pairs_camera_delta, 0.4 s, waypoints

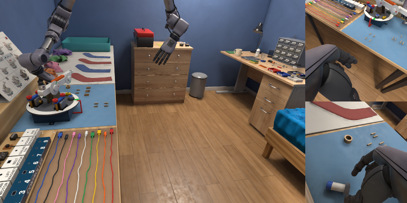R -661 -78 1176, -31 83 45, 70 -12 70, 24, tips 15 19 124, 23 74 125, 5 43 74, -11 40 66, -27 38 60. L 43 -296 1217, -40 48 78, 41 -67 62, 96, tips 15 12 123, 26 -105 124, 5 -106 125, -16 -106 122, -40 -102 103. Base. Camera 568, 5 -89 -46

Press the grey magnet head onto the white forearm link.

R: position x=+0 y=+9 z=+3 rotation rx=-0.1 ry=-0.2 rz=+0.2 grip=+1 thumb thumb_x=+0 thumb_y=+0 thumb_z=+0 index index_x=+0 index_y=+0 index_z=+0 middle middle_x=+0 middle_y=+0 middle_z=+0 ring ring_x=+0 ring_y=+0 ring_z=+0 little little_x=+0 little_y=+0 little_z=+0 | L: position x=+0 y=+0 z=+0 | base forward=+0 left=+0 turn_left=+0.0
